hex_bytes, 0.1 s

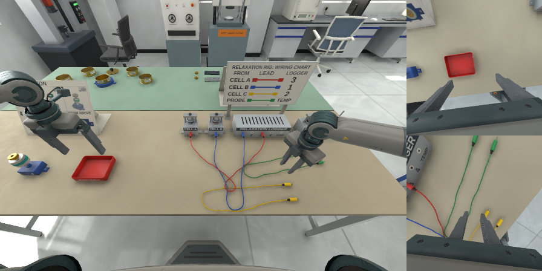R 367 590 333, 0 100 1, 41 0 -91, 36. L -448 464 331, 0 100 0, 100 0 0, 128. Base. Head 0 49. Camera 1491, 0 75 66, 100 0 0

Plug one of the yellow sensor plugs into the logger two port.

80588A8018057EB8F7B71800800800800800800000800800800800800
